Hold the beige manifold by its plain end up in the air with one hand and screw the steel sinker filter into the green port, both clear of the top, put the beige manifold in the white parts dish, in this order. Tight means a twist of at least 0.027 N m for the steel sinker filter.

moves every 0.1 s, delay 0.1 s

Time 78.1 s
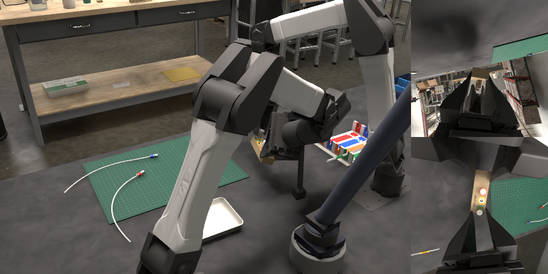C531 R534626469483594471426468441027 L539631453462556574409465479031

R506500505524439499500
R504502504520451499500
R503502505514466499500
R502501505510478500500
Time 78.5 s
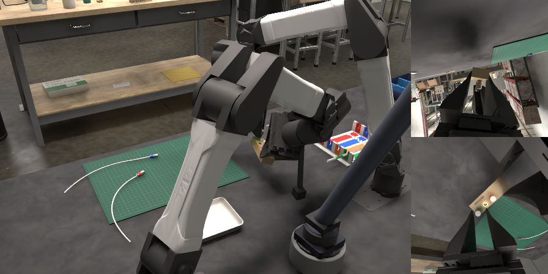C531 R535626467495599486471486405027 L539631453462556574409465479031

hold
hold
hold
hold
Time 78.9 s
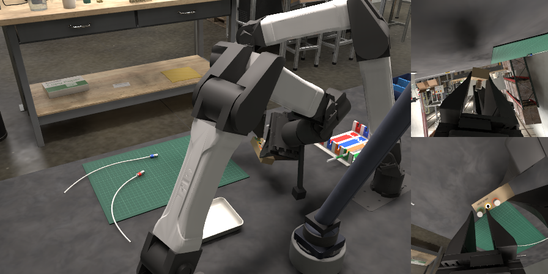C531 R535627468497600491484491402027 L539631453462556574409465479031

R498499495497507500482
R497498489492517500500
R494497486485532499500
R491496488480546499500
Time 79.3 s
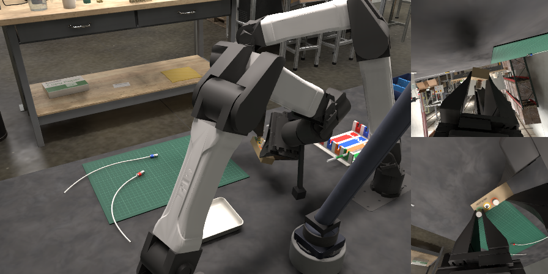C531 R535627468496599490479489403011 L539631453462556574409465479031

R487495491474559501500
R483494496472568502497
R480493500470573503500
R479493504469576502500
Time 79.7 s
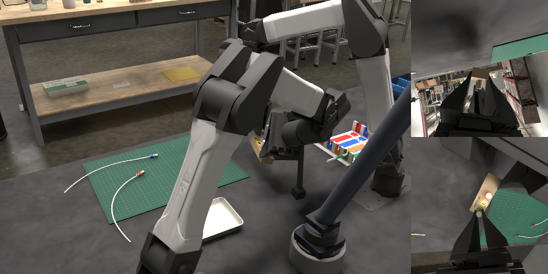C531 R534626467487595473434472430011 L539631453462556574409465479031

R478492509469577502500
R478492512469577502500
R480492515469578502500
R482493517469578501500
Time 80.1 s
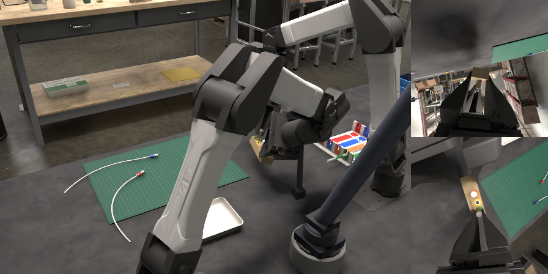C531 R533625468466586463407463500011 L539631454462556574409465479031

R487495514470575501500
R492497510471570500500
R496499506477557500500
R499501503482544499500
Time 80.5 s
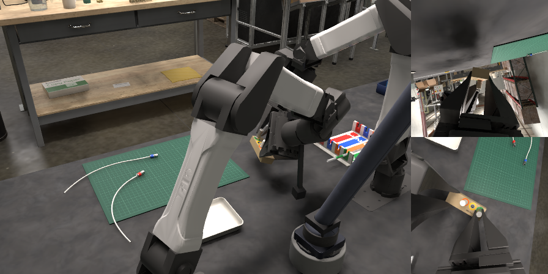C531 R533626468446579470425472561011 L539631454462556574409466479031

R499500503488529500500
R498500503
hold
hold
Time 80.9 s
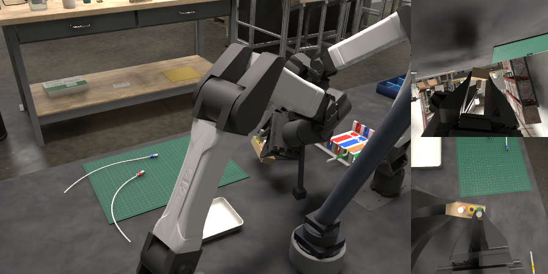C531 R534626468438575479453484587011 L539631453462556574409465479031

R504502494502494499516
R510504486505484499500
R514505484510469499500
R515504485515456500500
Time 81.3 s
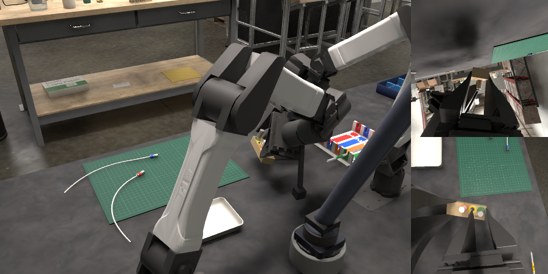C531 R534626467439576478449483585027 L539631453462556574409465479031

R515502490520443501500
R515501494524434501500
R517502497527428501500
R519504498528424500500
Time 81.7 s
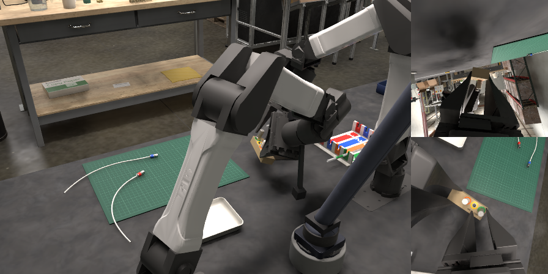C531 R534626468450580467418469549027 L539631453462556574409465479031

R520505499529423499500
R519505501529422498500
R518504504530422498500
R516504507530422498500
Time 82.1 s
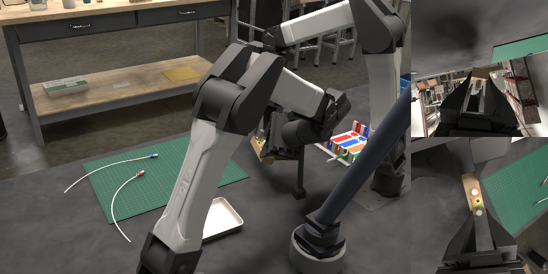C531 R534626468469589465408463485027 L539631453462556574409465479031

R513502507529425498500
R509501507528429499500
R506501505524439499500
R504502504520451499500
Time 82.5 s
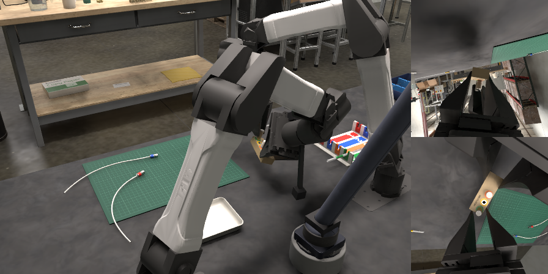C531 R535626468491597479449477417027 L539631453462556574409465479031

R503501505515465500500
R503500505510478500500
hold
hold
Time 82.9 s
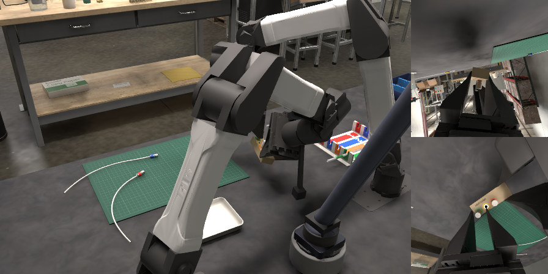C531 R536627467497599490481490402027 L539631453462556574409465479031

hold
hold
R499499495497507500482
R497498489492517499500
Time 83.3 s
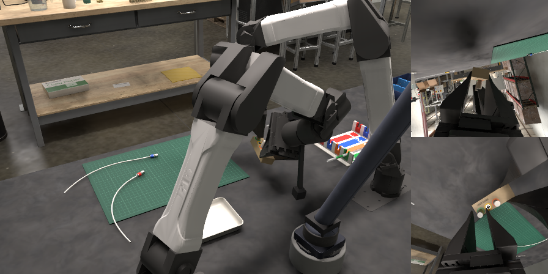C531 R536627468497600492484491402027 L539631453462556574409465479031

R494497487485532499500
R491496488480546500500
R486494491475559501500
R482493495472568503497
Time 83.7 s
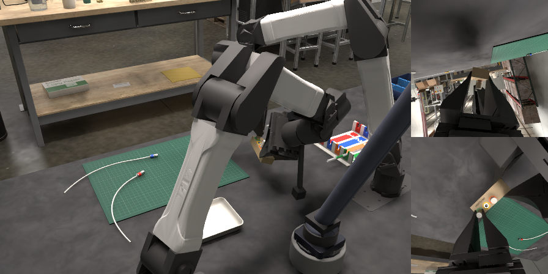C531 R535626468494598483460482410011 L539631453462556574409465479031

R480493499470574503500
R478493503469576503500
R478492508469577502500
R478492513469577502500
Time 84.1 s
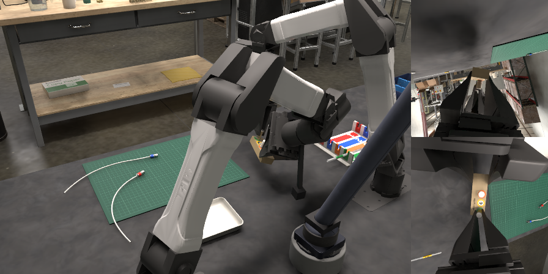C531 R534626467477591466414464462011 L538631453461555574409465479031

R479493516469578502500
R482494518469578501500
R487496515470575500500
R493497512471570500500
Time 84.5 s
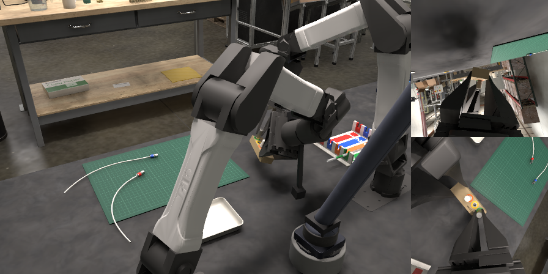C531 R533625468454582465413467537011 L539631454462555574409465479031

R497500506476558499500
R499501502482544499500
R498500502487529499500
R498500503
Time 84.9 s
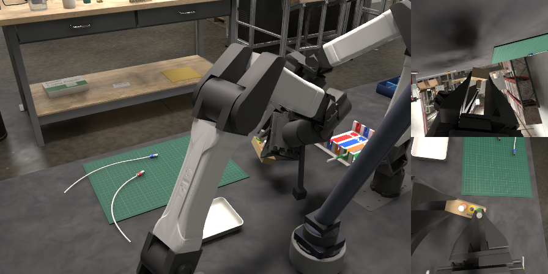C531 R534626468439576477445480581011 L539631453463556574408465480031

hold
hold
R499499503499504500519
R499499502
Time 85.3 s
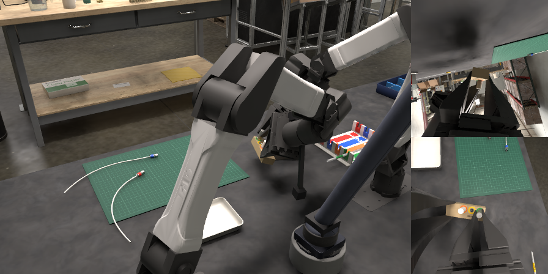C531 R534626468438575479453485587013 L539631453462556574408465480031

hold
R499500502
R500501500500501499500
R503502497498500498500
R508498493498497498500
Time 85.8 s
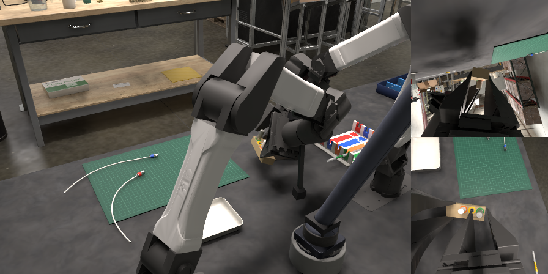C531 R534626468437575480454486588030 L539631453462556574408465480031

R516490487499492498500
R523483491502487498500
R529479504504483498500
R532483520505481496500 L501496504502500500500
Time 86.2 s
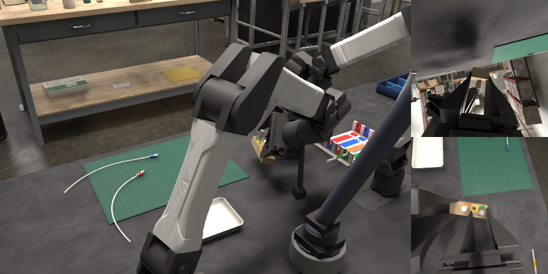C531 R536624468439576479452485586030 L539631453462556574408465480031

R534489534506479495500 L508496507503503498500
R534494537506479495500 L511495506502509497500
R533498536506480495500 L509493501500518495500
R529500530505483495500 L500493490497527494500
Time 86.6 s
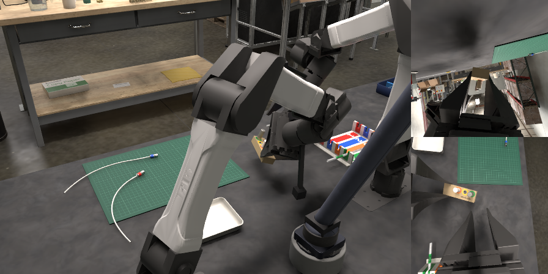C531 R543619480443579477441481579030 L540631454463556575408466481031

R523501524504486496500 L489494477494536494500
R516501517 L481498467492543494500
L476501459491549494500
L474503453491553493500
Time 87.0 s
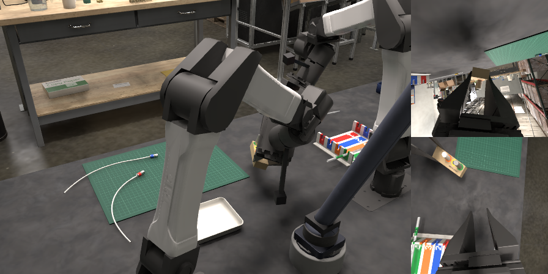C531 R549618491448582475432478570030 L533631446483562577405468505031

R505501498 L475503448490556492500
L476504443490558492500
L475507438489560492500
L473510433489560492500
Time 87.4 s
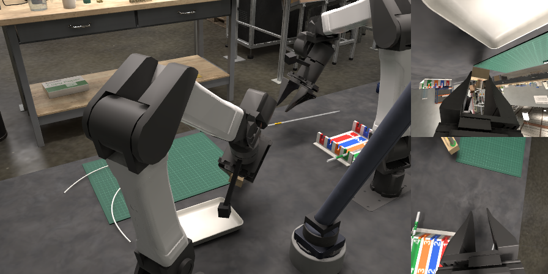C531 R550618491450582473430479568030 L519632432518569570414477545031

L470512431490558493500
L471510433491555493500
L471507440493549491500
L474503448494543490500
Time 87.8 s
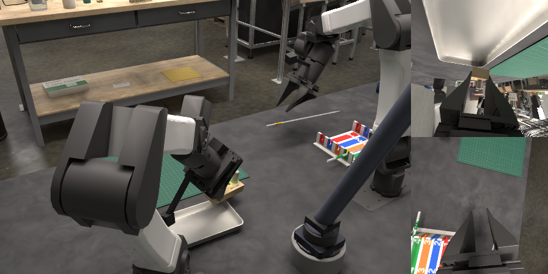C531 R550618491450582473429479568030 L506634418548572550439485578031

L479499457496536489500
L485497465497530489500
L490496474498522490500
L494496482499516492500
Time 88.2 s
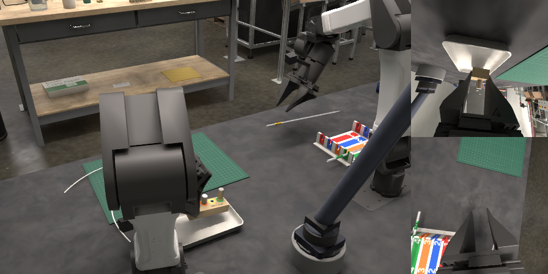C531 R550618491450582473429479567030 L494636407563572529464495593031

hold
L503496492501507495500
L505496496
hold
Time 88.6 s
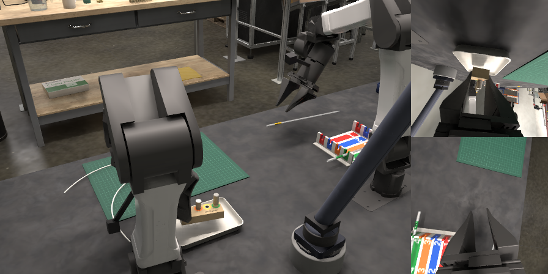C531 R550618491450582473429479567030 L491636403569569520474498597031

L505496500501502497500
hold
hold
L503504508504501498500
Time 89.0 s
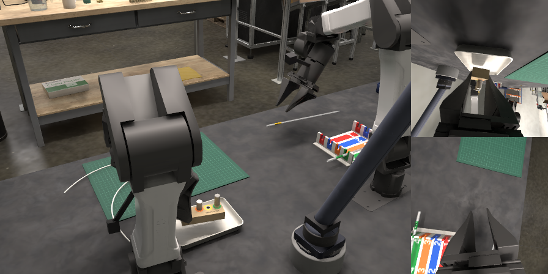C531 R550618491450582473429479567030 L492636402570569518476498597031

L503512514506502498500
L504518515
L504519514506502498500
L504516510505501498500
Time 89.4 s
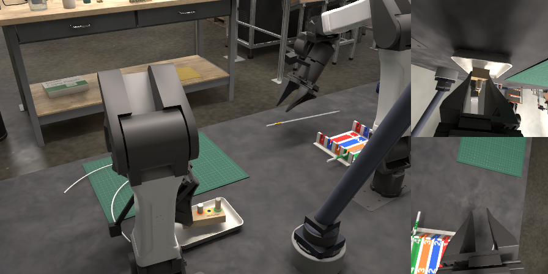C531 R550618491450582473429479567030 L492639403571568518478498597031

L503512507503501498500
hold
hold
L501501503
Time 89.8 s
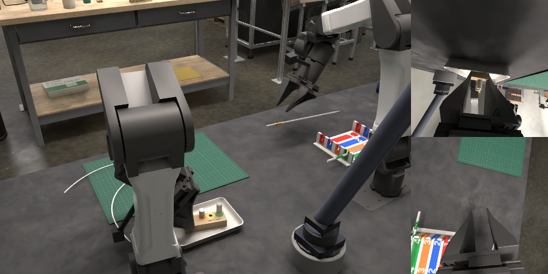C531 R550618491450582473429479567030 L493643404572567518478497598031

hold
hold
L500501502502500500515
hold
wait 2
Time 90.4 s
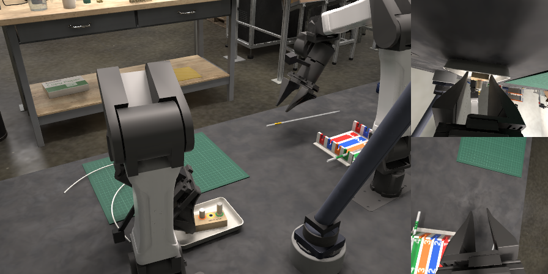C531 R550618491450582473429479567030 L493643405572567518478497598045

L501499500500501499500
L503499495498501498500
L503493491496502498500
L502482487495502498500
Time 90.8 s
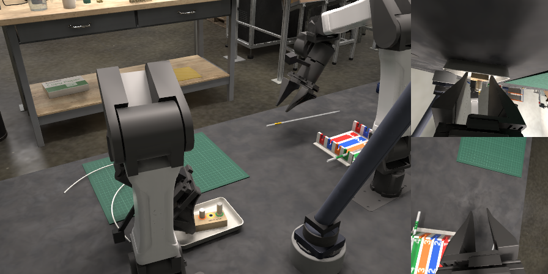C531 R550618491450582473429479567030 L493643405572567518478497598046

L499470487
L496459488
L494454490497501500500
L495453491497501500500
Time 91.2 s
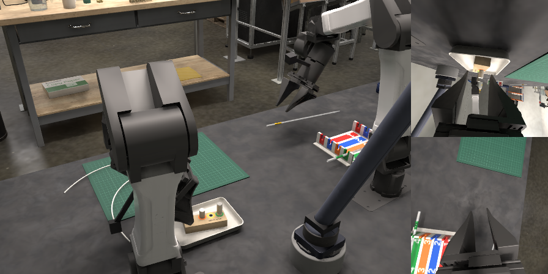C531 R550618491450582473429479568030 L492635404573566518478497598046

L495458493498501500500
L496465495499500501500
L497474496
hold
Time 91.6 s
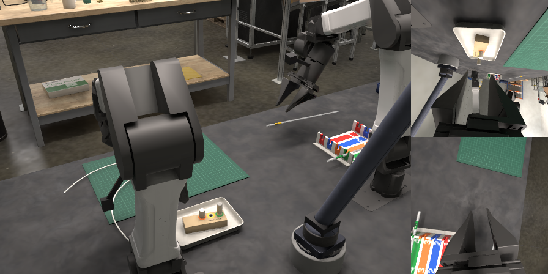C531 R550618491450582473429479567030 L490622405572567520478495597046

L499493495
hold
hold
hold
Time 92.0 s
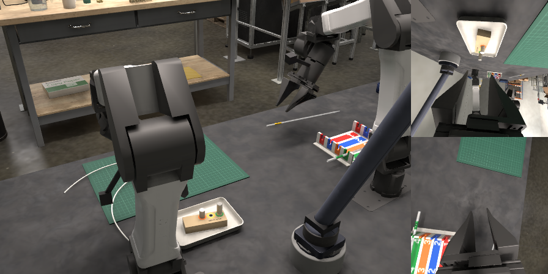C531 R550618491450582473429479567030 L490619404572567519477496597046

L499500498500501501500
hold
hold
hold
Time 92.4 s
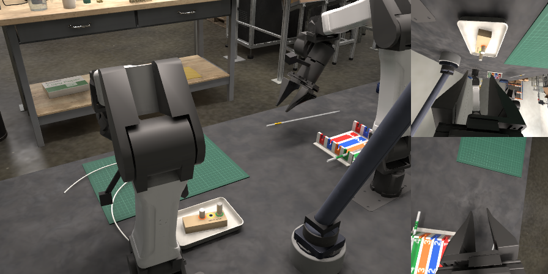C531 R550618491450582473429479567030 L490619404572567519477496597046

hold
hold
hold
hold
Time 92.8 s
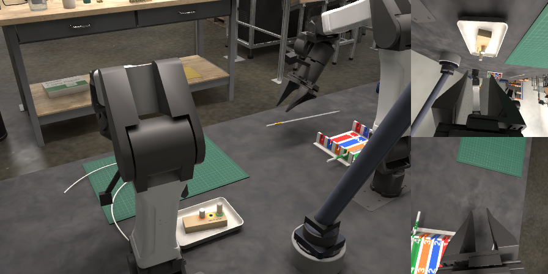C531 R550618491450582473429479567030 L490619404572567519478496597046

done
